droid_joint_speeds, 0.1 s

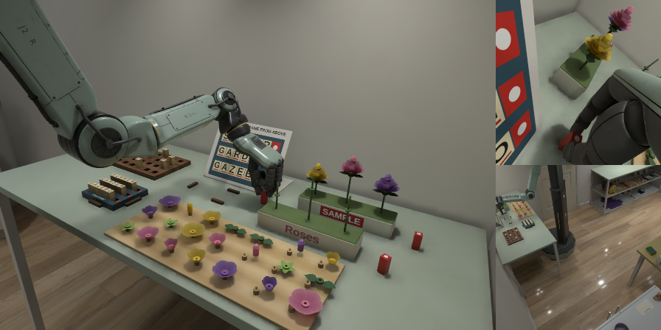R joints -36 18 81 -37 -90 75, 594 228 41, 2 -2 -100, 75 -66 3, 3, tips 20 39 149, 22 70 150, 8 52 88, -13 48 78. Torso joints 693. Camera 351 -544 445, 22 90 -38, 97 -23 3

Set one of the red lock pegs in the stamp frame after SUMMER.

[0.00, 0.00, 0.00, 0.00, 0.00, 0.00, 1.00, 0.000, 0.000, 0.000, 0.000, 0.000, 0.000, 0.000, 0.008, -0.015, 0.000, 0.001, -0.015, 0.000]
